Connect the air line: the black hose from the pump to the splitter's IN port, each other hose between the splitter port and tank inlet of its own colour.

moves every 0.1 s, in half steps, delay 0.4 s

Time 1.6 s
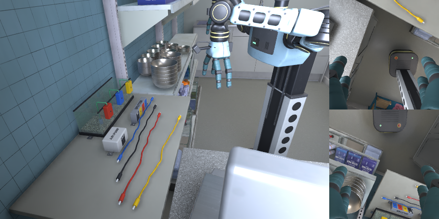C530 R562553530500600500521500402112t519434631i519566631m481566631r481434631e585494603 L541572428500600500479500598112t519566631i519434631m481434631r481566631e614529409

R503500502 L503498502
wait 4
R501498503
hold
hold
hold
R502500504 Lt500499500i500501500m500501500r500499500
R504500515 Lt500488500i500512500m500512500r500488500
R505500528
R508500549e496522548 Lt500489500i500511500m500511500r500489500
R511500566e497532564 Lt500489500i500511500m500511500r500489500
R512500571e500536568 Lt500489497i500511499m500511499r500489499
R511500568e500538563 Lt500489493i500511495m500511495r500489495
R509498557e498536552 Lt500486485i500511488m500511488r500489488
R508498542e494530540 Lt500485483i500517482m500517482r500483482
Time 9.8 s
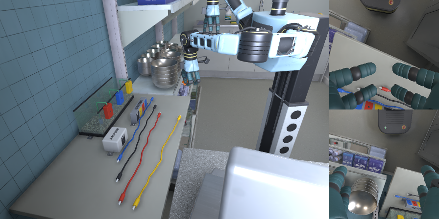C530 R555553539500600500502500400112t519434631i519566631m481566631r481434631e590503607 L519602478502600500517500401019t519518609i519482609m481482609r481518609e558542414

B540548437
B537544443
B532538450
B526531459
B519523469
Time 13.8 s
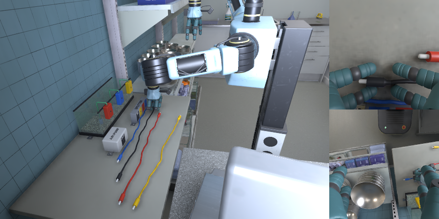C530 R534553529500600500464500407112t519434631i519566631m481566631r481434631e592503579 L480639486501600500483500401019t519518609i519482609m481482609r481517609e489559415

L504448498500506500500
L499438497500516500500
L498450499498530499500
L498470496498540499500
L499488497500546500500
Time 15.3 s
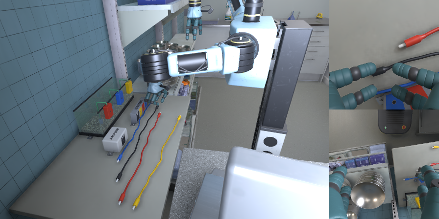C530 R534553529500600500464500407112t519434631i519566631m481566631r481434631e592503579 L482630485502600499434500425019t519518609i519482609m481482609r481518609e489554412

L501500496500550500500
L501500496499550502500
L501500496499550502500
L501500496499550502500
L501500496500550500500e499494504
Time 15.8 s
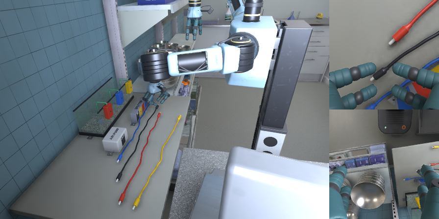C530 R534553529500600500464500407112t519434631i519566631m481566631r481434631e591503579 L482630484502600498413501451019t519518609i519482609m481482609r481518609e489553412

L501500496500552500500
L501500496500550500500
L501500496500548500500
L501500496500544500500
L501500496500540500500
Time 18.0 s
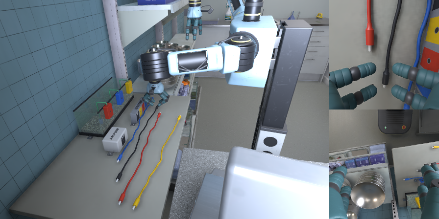C530 R534553529500600500464500407112t519434631i519566631m481566631r481434631e591503579 L481630483500600497402500519019t519518609i519482609m481482609r481518609e489552411

hold
L503500499
hold
L503500499501500503500
L501500498501500506500
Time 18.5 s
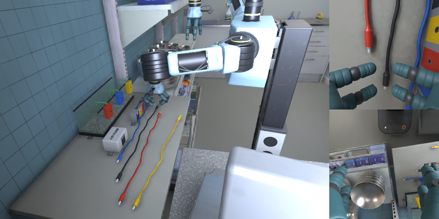C530 R534553529500600500464500407112t519434631i519566631m481566631r481434631e591503579 L481631483500600497402500522019t519518609i519482609m481482609r481518609e489553411

L498500499502500511500
L497502501503498517500
L496504499504498522500
L496506499506498523500
L496508499506498523500e499492497
L497516501505498521500
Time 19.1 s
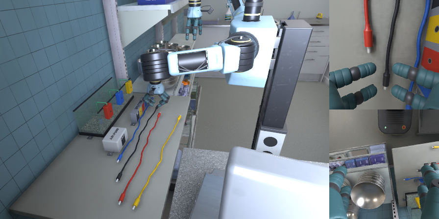C530 R534553529500600500464500407112t519434631i519566631m481566631r481434631e591503579 L481631483496600498402497522019t519518609i519482609m481482609r481518609e489553411

L499526502503500517500
L500532500502500511500
L501534498
L504524498499500494500
L508516498497500483500
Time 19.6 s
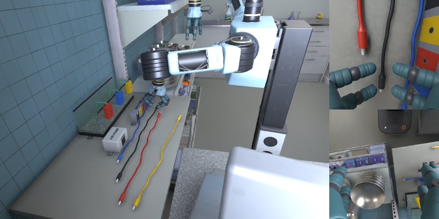C530 R534553529500600500464500407112t519434631i519566631m481566631r481434631e591503579 L480633483482598501404482520019t519518609i519482609m481482609r481518609e489552411

L511508498495498475500
L512508496495498472500
L511510495495498472500
L509512497496500478500m500499501r500500501
L507510497497500483500m500498502
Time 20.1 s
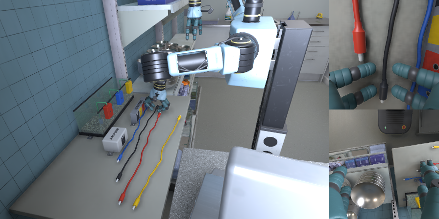C530 R534553529500600500464500407112t519434631i519566631m481566631r481434631e591503579 L480638483483599500403483520019t519518609i519482609m481482609r481518609e489555412

Li500499501r500500501
L504508498t500495500i500504501m500503502r500496501
hold
Li500504500m500504501r500496501
Lt500496500i500504500m500504501r500496501
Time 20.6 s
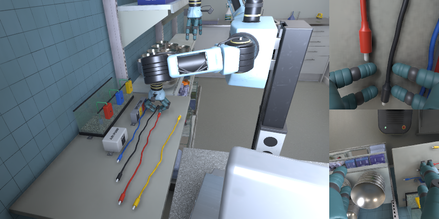C530 R534553529500600500464500407112t519434631i519566631m481566631r481434631e591503579 L482639483498600498402498520019t519518609i519483608m481484608r481518608e489556413

Lt500496500i500504500m500499501r500501501
Lt500496501i500504501
Lt500496500i500504500
Lt500496501i500504501
Lt500496501i500504501
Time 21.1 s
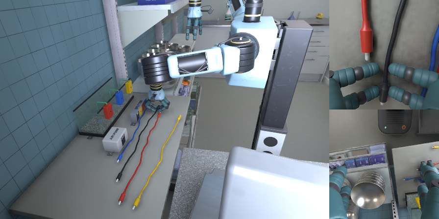C530 R534553529500600500464500407112t519434631i519566631m481566631r481434631e591503579 L482639483500600498402500520008t519512608i519488608m481487608r481513608e489556413

Lt500500501i500500501
Lt500495496i500509494m500509496r500491496
Lt500490491i500516486m500517488r500483488
Lt500486487i500521479m500520482r500479482
Li500520480r500481483
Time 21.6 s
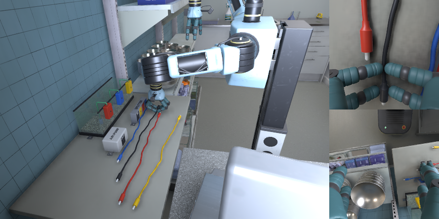C530 R534553529500600500464500407112t519434631i519566631m481566631r481434631e591503579 L482639483500600497402500520000t519508609i519491609m481486608r481514608e489556413

Lm500519483
Li500519481
hold
hold
L501490496
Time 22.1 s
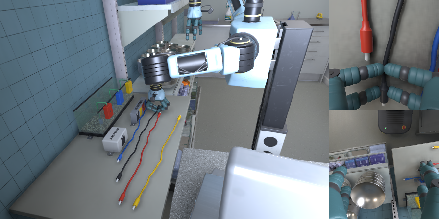C530 R534553529500600500464500407112t519434631i519566631m481566631r481434631e591503579 L482640483500600498402500520000t519507608i519493608m481489607r481511607e489557413

L502474494500498500500
L497450486500490500500
L497436476500480500500
L494446462499468502500e503468463
L491466450499458502500
L490486444500452500500
L488496443500450500500
L486500442500450500500
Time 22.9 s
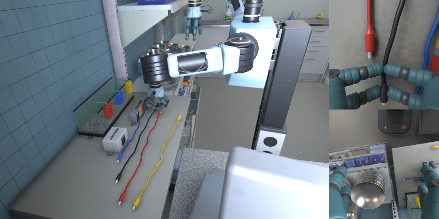C530 R534553529500600500464500407112t519434631i519566631m481566631r481434631e592503579 L482633481500600498401500514000t519507608i519493608m481489607r481511607e489553409

L486502442498450499500
L488504443498448499500
L490504447498448499500
L493504454500448500500
L493502461500450500500
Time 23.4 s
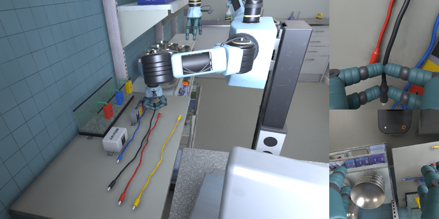C530 R534553529500600500464500407112t519434631i519566631m481566631r481434631e592504579 L479630470500600498402500482000t519507608i519493608m481489607r481511607e492551399

L496500471500450500500
L498500479498450499500e507496483
L499500484498450499500e504496491
L498500489500448500500e504496491
L500500490500448500500
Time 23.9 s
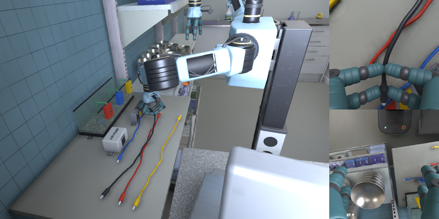C530 R534553529500600500464500407112t519434631i519566631m481566631r481434631e592504579 L477631461502600498414500449000t519507608i519493608m481489607r481511607e495552391

L501498491500448500500
L501498491500450500500
L500498493500450500500
L498500492500452500500
L498500492500454500500
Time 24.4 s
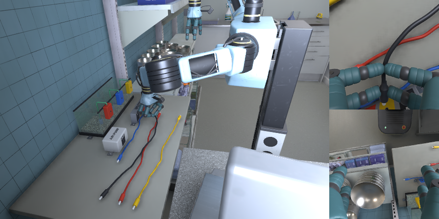C530 R534553529500600500464500407112t519434631i519566631m481566631r481434631e591503579 L476631458503600498436500423000t519507608i519493608m481489607r481511607e496552389

L497504493500460500500
L496506495500466500500
L492512497500476500500
L490516500499484502500
L492514502
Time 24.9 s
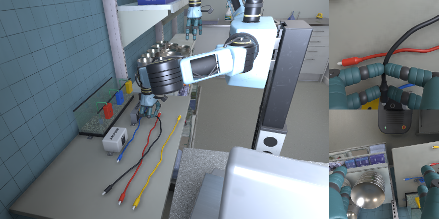C530 R534553529500600500464500407112t519434631i519566631m481566631r481434631e591503579 L476631456503600499465500406000t519507608i519493608m481489607r481511607e496552387

hold
L500504500
hold
hold
hold
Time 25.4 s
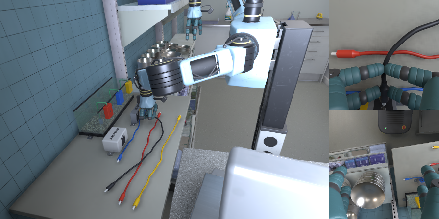C530 R534553529500600500464500407112t519434631i519566631m481566631r481434631e591503579 L474634456503600499478500402000t519507607i519493608m481489607r481511607e496554388

L499500502501498506500
L497500505503498509500
L494500505503498509500
L492498504
L489498502
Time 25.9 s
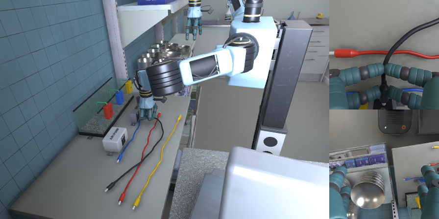C530 R534553529500600500464500407112t519434631i519566631m481566631r481434631e591503579 L474634456502600499478500402000t519507607i519493608m481489607r481511607e496554388

L486498503
L485500504e494496513
L482500505e493492514
L482498505e494494513
L482498505
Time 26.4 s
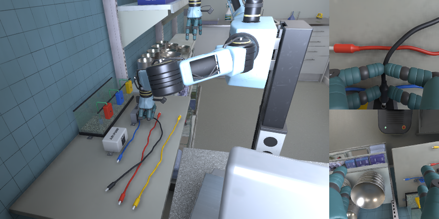C530 R534553529500600500464500407112t519434631i519566631m481566631r481434631e591503579 L472634457498600501479500402000t519507607i519493608m481489607r481511607e496554388

L478498504
L477500506
hold
L481498504
hold
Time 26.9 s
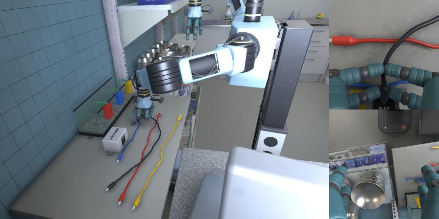C530 R534553529500600500464500407112t519434631i519566631m481566631r481434631e591503579 L469634458498600500479500402000t519507607i519493608m481489607r481511607e495553390

hold
L481498504
L478498504
L475498505
hold
hold
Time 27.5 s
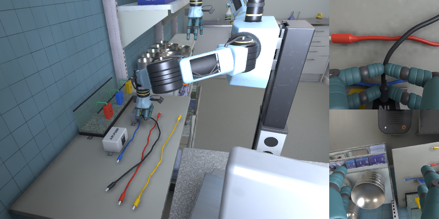C530 R535553529500600500464500407112t519434631i519566631m481566631r481434631e591503579 L469634458498600501479500402000t519507607i519493608m481489607r481511607e495553391

hold
hold
L491500503
L497500501
L503498499
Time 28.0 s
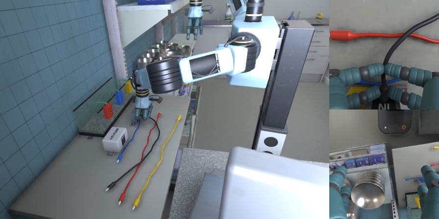C530 R535553529500600500464500407112t519434631i519566631m481566631r481434631e591503579 L468634458498600501479500402000t519507607i519493608m481489607r481511607e495553391

L508498498
L508498498
hold
hold
hold
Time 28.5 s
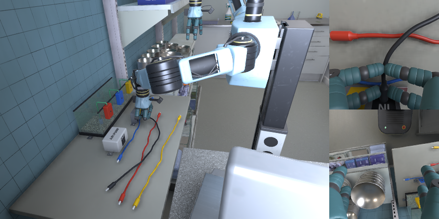C530 R534553529500600500464500407112t519434631i519566631m481566631r481434631e591503579 L468634458498600501479500402000t519507607i519493608m481489607r481511607e495553390

hold
hold
Lt500489490i500517483m500517485r500483485
L506498499t500497496i500507492m500509493r500492493
Lt500508500i500494499m500498500r500503500
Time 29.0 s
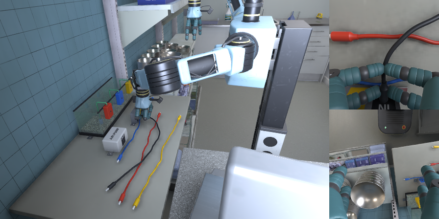C530 R533553529500600500464500407112t519434631i519566631m481566631r481434631e591503579 L468634458498600501479500402000t519507607i519493608m481489607r481511607e495553390

Lt500511502i500489501m500493502r500507502
Lt500511503i500488502m500493502r500507502
Lt500506502i500492502m500494502r500506502
Li500497501m500498501r500502501
hold
Lt500499500
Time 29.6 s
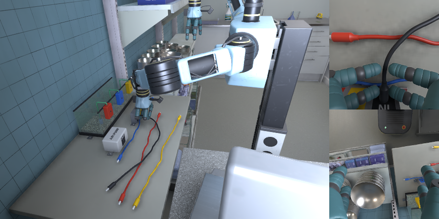C530 R534553529500600500464500407112t519434631i519566631m481566631r481434631e592503579 L469634458498600501479500402016t519517609i519485608m481484608r481516608e495553390

hold
L506490499
L511476498
L517462497500508500500
L524454497500518500500
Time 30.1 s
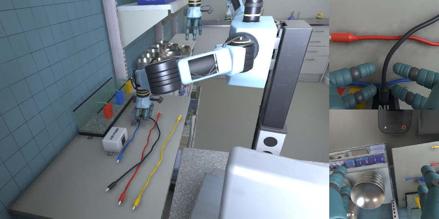C530 R534553529500600500464500407112t519434631i519566631m481566631r481434631e591503579 L469634458498600501479500402020t519518609i519481609m481482609r481518609e495553390

L526458501500530500500
L525470503498540499500
L519484504498546499500
L515494506499550497500
L515498506499552497500e495494507
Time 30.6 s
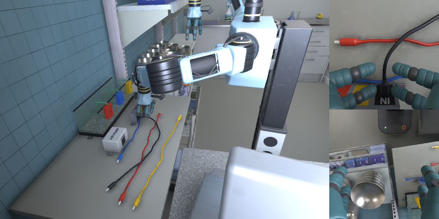C530 R534553529500600500464500407112t519434631i519566631m481566631r481434631e591503579 L472628457498600501472500404020t519518609i519481609m481482609r481518609e496551387

L515500506498552499500
L515500506498552499500
L515500506498550499500
L515500506498550499500
L515502506498550499500
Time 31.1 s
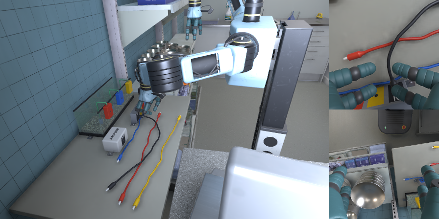C530 R534553529500600500464500407112t519434631i519566631m481566631r481434631e591503579 L475626458500600501442500418020t519518609i519481609m481482609r481518609e496550387

L514502507498552499500
L515502506498552499500
L515500506500552500500
L515500506500550500500
L514500507500550500500e494496508
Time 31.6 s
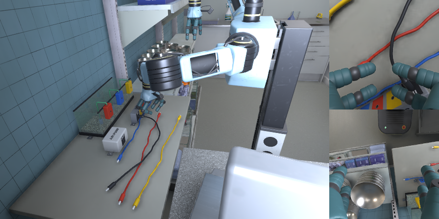C530 R534553529500600500464500407112t519434631i519566631m481566631r481434631e591503579 L477626460500600500418500443020t519518609i519481609m481482609r481518609e496550389

L514500507498550499500e495494511
L514500507497552501500e495494511
L515500506497552501500e496496509
L515502506497550501500e496498509
L514502505498548499500e496498509
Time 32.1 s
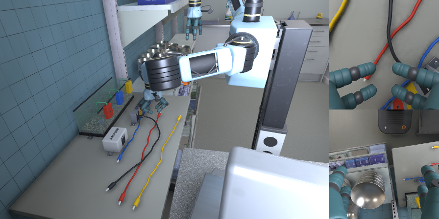C530 R534553529500600500464500407112t519434631i519566631m481566631r481434631e591503579 L480627461500600499403500474020t519518609i519481609m481482609r481518609e495550390

L512504503500542500500
L512508503500538500500
L509514504500528500500
L508520503500520500500
L504520501
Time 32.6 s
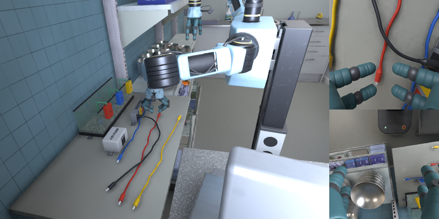C530 R534553529500600500464500407112t519434631i519566631m481566631r481434631e591503579 L482627462500600498400500507020t519518609i519481609m481482609r481518609e494549391

L503514499500506500500
hold
L503502499
hold
hold
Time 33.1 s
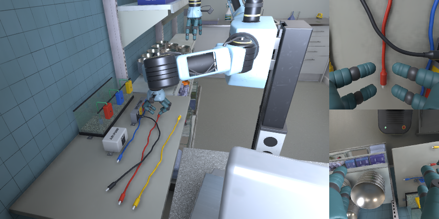C530 R534553529500600500464500407112t519434631i519566631m481566631r481434631e591503579 L483631463500600497402500521020t519518609i519481609m481482609r481518609e494551392

L500514500499504502500
L499528502499508502500
L499540502500510500500
L500544500500508500500
L501540498
L501532498
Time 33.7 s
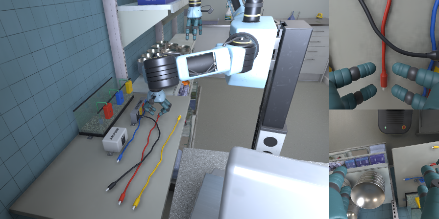C530 R534553529500600500464500407112t519434631i519566631m481566631r481434631e591503579 L483633463499600497403500523020t519518609i519481609m481482609r481518609e494552393

L503520499
hold
Lt500495500i500505500m500504501r500496501
hold
Lt500495500i500505500m500504501r500496501
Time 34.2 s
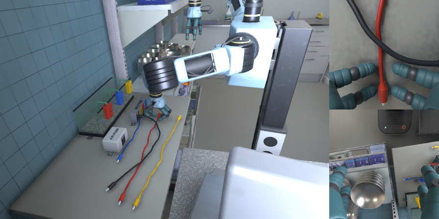C530 R534553529500600500464500407112t519434631i519566631m481566631r481434631e591503579 L483639463499600497404500527020t519518609i519482609m481482608r481518608e493554395

Lt500495500i500504500m500504501r500496501
Lt500496501i500504501m500499502r500501502
Lt500496501i500504501
Lt500496501i500504501
Lt500496501i500504501
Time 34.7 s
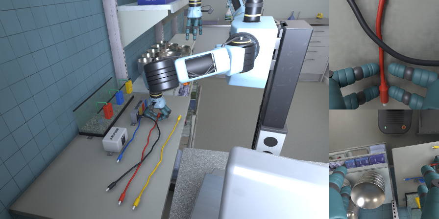C530 R534553529500600500464500407112t519434631i519566631m481566631r481434631e591503579 L483639463499600498404500527008t519511608i519487608m481487607r481513607e493555395

Lt500495500i500502500
Lt500497498i500505497m500504498r500496498
Lt500492492i500514489m500513491r500487491
Lt500488487i500520481m500520483r500480483
Lt500487487i500521480m500520483r500480483
